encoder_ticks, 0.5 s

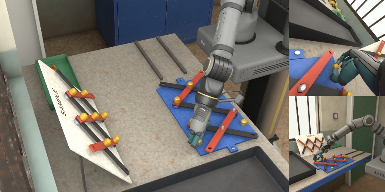R joints -43 44 5 79 -29 22 35, 468 428 9, 0 0 -100, 82 57 0, 5, tips 14 25 89, 16 50 91, 6 37 59. Torso joints 477. Base. Camera 907 1035 830, -31 -68 -66, -92 40 2
1553,2554,2110,2951,1718,2299,2448,5,14,25,89,16,50,91,6,37,59,477,0,0,2048

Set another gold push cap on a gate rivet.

1535,2463,2114,3016,1723,2329,2463,0,15,35,86,17,40,87,6,37,56,477,0,0,2048
